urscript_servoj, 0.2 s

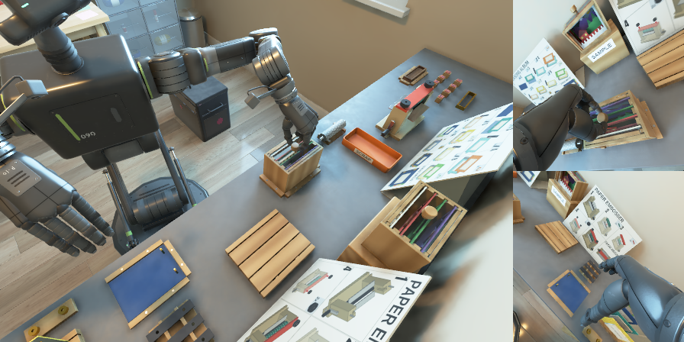R joints 128 34 -81 109 -87 80 -131, 450 -34 272, 0 0 -100, 85 52 0, 96, tips 15 -12 123, 21 106 124, 4 106 125, -13 107 122, -28 104 102. L joints 120 100 -88 129 70 -88 51, 378 464 137, -1 3 -100, -90 -45 0, 9, tips 15 -29 124, 15 -61 125, 6 -45 63, -10 -43 56, -22 -42 50. Torso joints 175. Base. Camera 761 134 675, -52 28 -80, 46 89 1
servoj([2.2419, 0.5847, -1.4141, 1.9051, -1.5127, 1.3922, -2.2808]) # right
rq_move(0) # right
set_thumb([0.015, -0.012, 0.123]) # right
set_index([0.021, 0.106, 0.124]) # right
set_middle([0.004, 0.106, 0.125]) # right
set_ring([-0.013, 0.107, 0.122]) # right
set_little([-0.028, 0.104, 0.102]) # right
servoj([2.0896, 1.7533, -1.5375, 2.2453, 1.2168, -1.5287, 0.8933]) # left
rq_move(232) # left
set_thumb([0.015, -0.029, 0.124]) # left
set_index([0.015, -0.061, 0.125]) # left
set_middle([0.006, -0.045, 0.063]) # left
set_ring([-0.010, -0.043, 0.056]) # left
set_little([-0.022, -0.042, 0.050]) # left
set_torso([0.175])
set_base([0.000, 0.000, 0.0000])

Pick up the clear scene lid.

servoj([2.0902, 1.7676, -1.5392, 2.2376, 1.2356, -1.5078, 0.8872]) # left
rq_move(255) # left
set_thumb([0.016, -0.039, 0.121]) # left
set_index([0.017, -0.051, 0.122]) # left
set_middle([0.006, -0.045, 0.062]) # left
set_little([-0.021, -0.041, 0.051]) # left
set_base([0.000, 0.000, -0.0002])
